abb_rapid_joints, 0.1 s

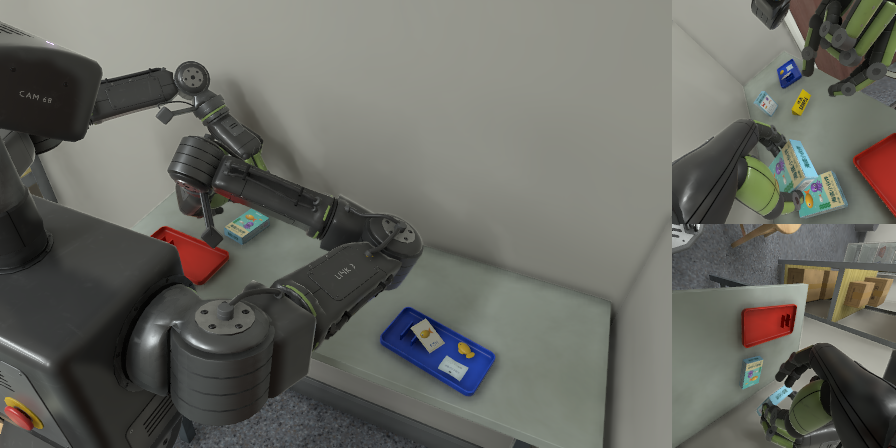R joints 73 15 -70 125 48 -92 -33, 409 43 187, 80 -12 -59, -22 86 -47, 32, tips 15 24 124, 24 70 125, 6 71 125, -10 40 66, -22 39 59. L joints 84 32 -81 72 118 -73 -59, 527 90 138, -5 -5 -100, 8 100 -6, 51, tips 15 -14 124, 24 -80 125, 6 -79 125, -10 -43 56, -22 -42 51. Torso joints 380. Base. Camera -190 -440 773, 70 31 -65, 42 -91 1
T_ROB_R: MoveAbsJ [73.1,15.1,-69.7,125.1,48.1,-92.1,-33.4], vmax, fine, tool0;
T_ROB_R: g_MoveTo 31.5;
T_ROB_R: Set_thumb [15.3,23.7,124.1];
T_ROB_R: Set_index [24.0,69.9,125.3];
T_ROB_R: Set_middle [5.9,70.6,125.3];
T_ROB_R: Set_ring [-9.7,40.0,66.2];
T_ROB_R: Set_little [-21.5,38.9,59.2];
T_ROB_L: MoveAbsJ [83.7,32.2,-81.0,72.1,118.3,-73.1,-58.9], vmax, fine, tool0;
T_ROB_L: g_MoveTo 51.3;
T_ROB_L: Set_thumb [15.2,-13.5,124.1];
T_ROB_L: Set_index [23.9,-80.2,125.4];
T_ROB_L: Set_middle [6.1,-79.5,125.5];
T_ROB_L: Set_ring [-9.7,-43.2,55.6];
T_ROB_L: Set_little [-22.2,-42.3,50.7];
Set_torso [380.4];
Set_base [0.0,0.0,0.0];

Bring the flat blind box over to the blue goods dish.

T_ROB_R: MoveAbsJ [71.8,16.6,-64.5,124.0,53.9,-92.3,-29.8], vmax, fine, tool0;
T_ROB_R: g_MoveTo 31.3;
T_ROB_R: Set_thumb [15.4,23.5,124.1];
T_ROB_R: Set_ring [-9.7,40.1,65.7];
T_ROB_R: Set_little [-21.3,39.3,59.5];
T_ROB_L: g_MoveTo 36.7;
T_ROB_L: Set_thumb [15.7,-30.5,122.0];
T_ROB_L: Set_index [23.6,-73.5,124.8];
T_ROB_L: Set_middle [5.8,-70.2,123.8];
T_ROB_L: Set_ring [-9.8,-43.4,55.5];
T_ROB_L: Set_little [-21.7,-41.9,51.1];
Set_base [0.0,-0.1,0.0];
